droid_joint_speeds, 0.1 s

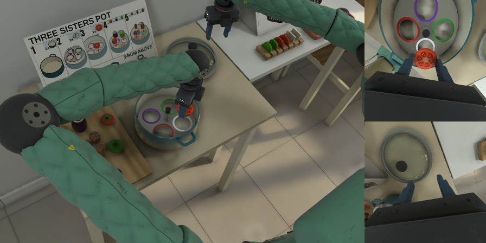R joints 106 25 -96 79 -77 93 -127, 894 -56 962, 0 0 -100, 2 -100 0, 58. L joints -47 141 54 121 115 -69 117, 633 137 920, 0 0 -100, 77 -64 0, 54. Torso joints 460. Base. Camera -20 449 1917, 50 -24 -83, -28 -95 10

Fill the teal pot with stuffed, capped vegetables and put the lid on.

[0.00, 0.00, 0.00, 0.00, 0.00, 0.00, 0.00, 0.47, 0.00, 0.00, -0.01, 0.00, 0.00, 0.01, 0.00, 0.53, 0.004, 0.000, 0.000, 0.00]
